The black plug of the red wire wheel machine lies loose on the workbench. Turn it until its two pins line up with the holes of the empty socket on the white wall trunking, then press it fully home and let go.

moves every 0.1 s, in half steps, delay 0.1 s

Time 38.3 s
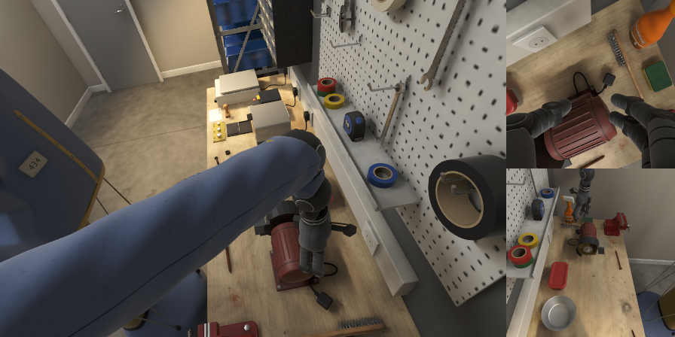C546 R522669322507600500456503410065t500455676i515543678m485543678e441543254

R522560460501534507500
R519554467501532507500
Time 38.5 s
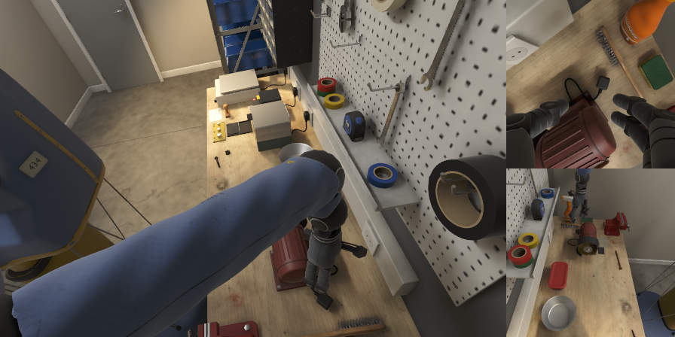C546 R524677317503600500445502417069t500453677i515545678m485545678e443549254

R515544474502528505500i500501500m500501500
R512532481500520504500
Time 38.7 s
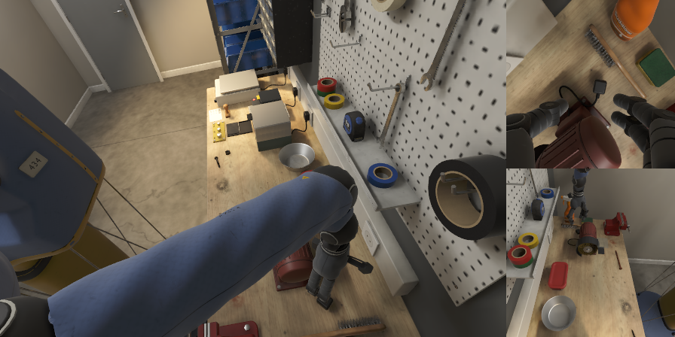C546 R526682313500600500436500423069t500453677i515545678m485545678e444553255

R505518489499512502500
hold
